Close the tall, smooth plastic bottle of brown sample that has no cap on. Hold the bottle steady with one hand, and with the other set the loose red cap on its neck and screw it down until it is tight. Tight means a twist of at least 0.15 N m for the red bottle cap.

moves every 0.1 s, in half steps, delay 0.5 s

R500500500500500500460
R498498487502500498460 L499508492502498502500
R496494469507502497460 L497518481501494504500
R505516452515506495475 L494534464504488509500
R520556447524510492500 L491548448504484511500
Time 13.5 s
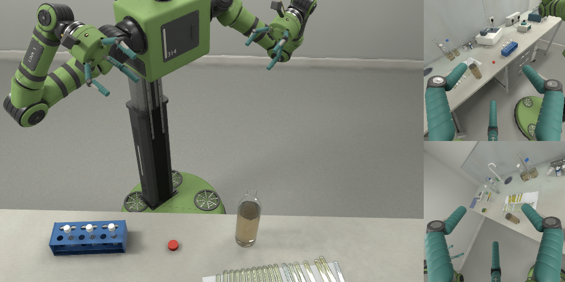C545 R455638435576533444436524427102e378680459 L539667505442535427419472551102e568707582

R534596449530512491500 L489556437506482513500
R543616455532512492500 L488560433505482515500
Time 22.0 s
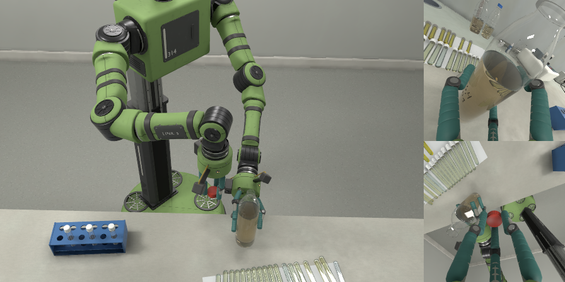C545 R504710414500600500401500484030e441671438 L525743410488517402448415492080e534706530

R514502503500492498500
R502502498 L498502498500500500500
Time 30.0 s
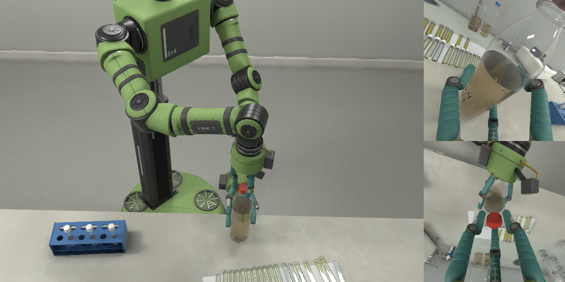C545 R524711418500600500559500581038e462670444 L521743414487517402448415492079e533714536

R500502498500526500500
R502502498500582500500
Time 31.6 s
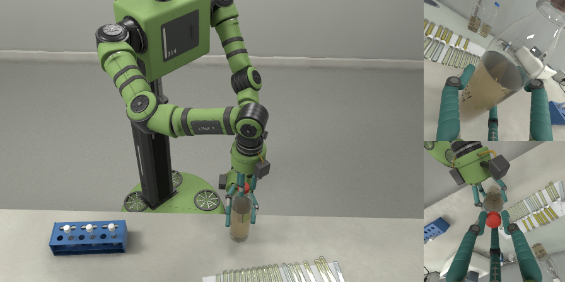C545 R524711418500600499600500510031e462672444 L521743414487517402448415492079e533714536

R500502502502602500500
R502502502500568500500
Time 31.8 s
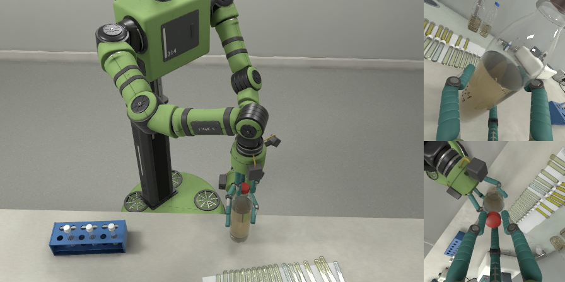C545 R524711417500600500592499461031e462672445 L521743414487517402448415492079e533714536

R502502500500534500505
hold
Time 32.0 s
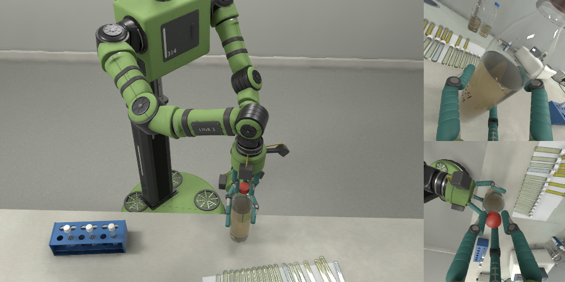C545 R524711417500600500570499429031e463673445 L521743414487516402448415492079e533714536

hold
hold
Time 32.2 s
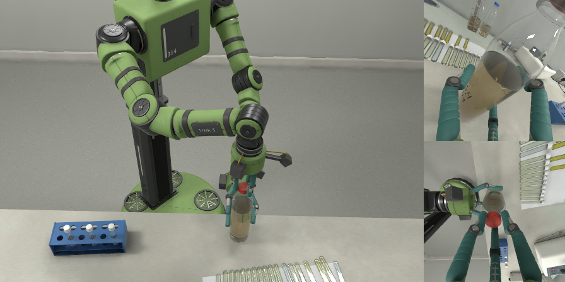C545 R524711418500600500542500409030e463674445 L521743414487517402448415492079e534714537

hold
hold
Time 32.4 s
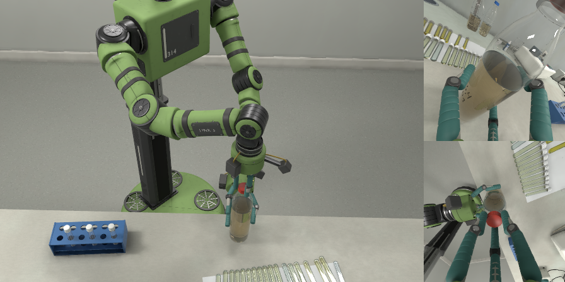C545 R524711418500600500526500403030e463674445 L521743414487517402448415492079e534714536

R502502500500504500522 L503504496500496500522
hold
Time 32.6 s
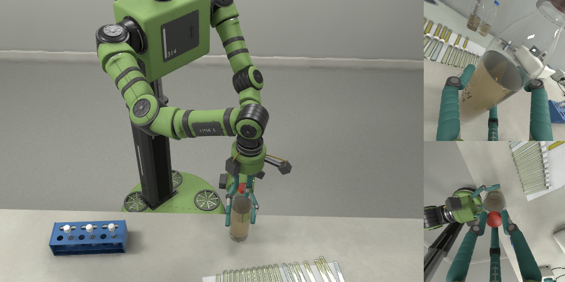C545 R524711418500600500522500402030e463674445 L521743414486517402448415492079e534714537

R502502500500502500500
hold
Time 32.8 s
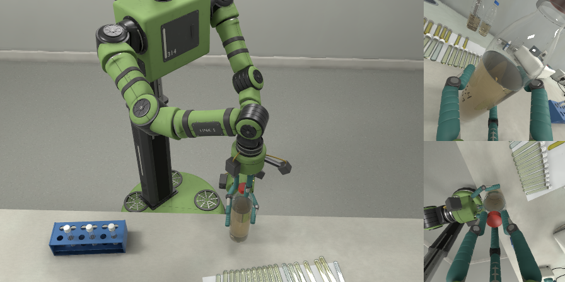C545 R524711418500600500522500402030e463674445 L521743414486517402448415492079e534714537

L500500500500500500500
hold
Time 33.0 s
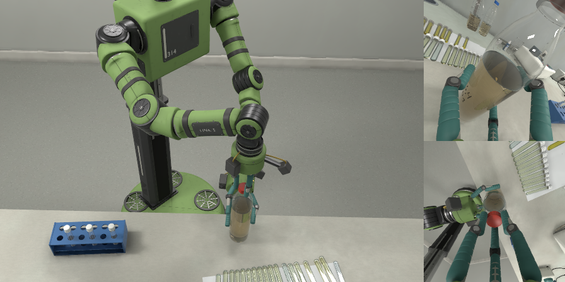C545 R524711418500600500522500402030e463674445 L521743414486517402448415492079e534714536

R498490500498500498500 L499498508
R498472502497500495500 L500494522
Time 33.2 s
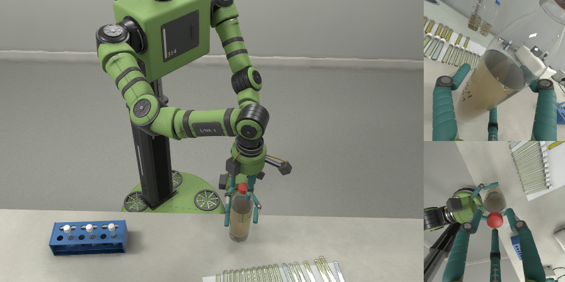C545 R524711418500600500521500402052e464674446 L521743414487518402448415491101e533714537

R495452503490500490500 L504490545
R492438509481500480500 L510484569
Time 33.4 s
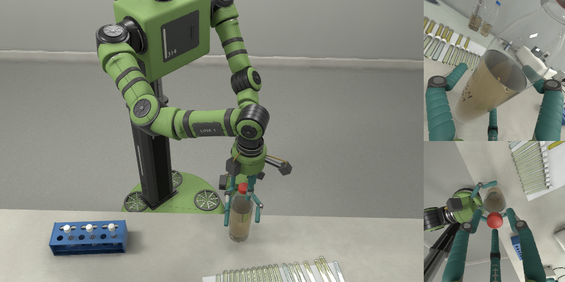C545 R524711418500600500521500402052e464674446 L521744414488518402448415491101e533715537

R485438516474500475500 L517480586
R478442522471500470500e423516474 L518478593
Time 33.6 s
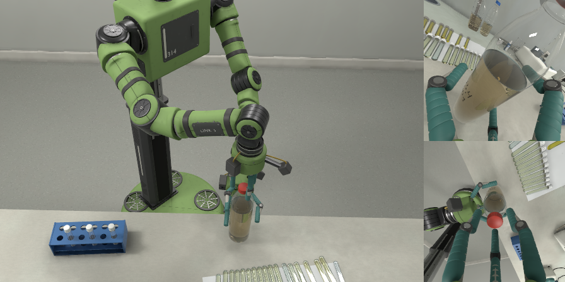C545 R524711418500600500521500402052e464674446 L521744414487518402448415491101e533714537

R473454528476500475500 L513478584
R471466527483500483500 L509484565
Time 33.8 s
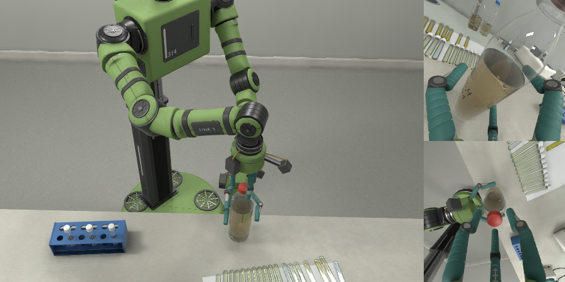C545 R524710418501600499521499402052e463674445 L521743415487518402449415491102e531717538

R477480524492500490500 L505488542
R487490514 L502494521
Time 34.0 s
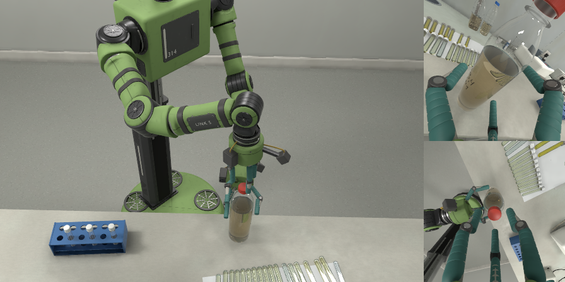C545 R524703418507599493520492402052e460674444 L521742421487518402448415491102e528724545

hold
R500500500500500500500
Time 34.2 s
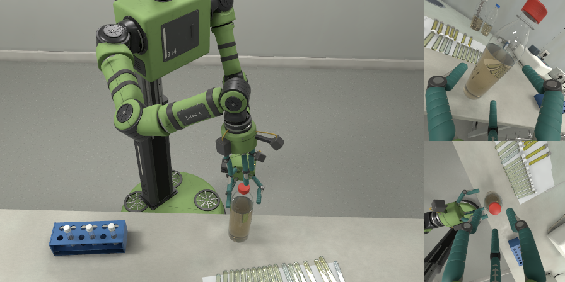C545 R522698420516597484519481404052e454676442 L523740429488518402448415491101e525729553

hold
hold
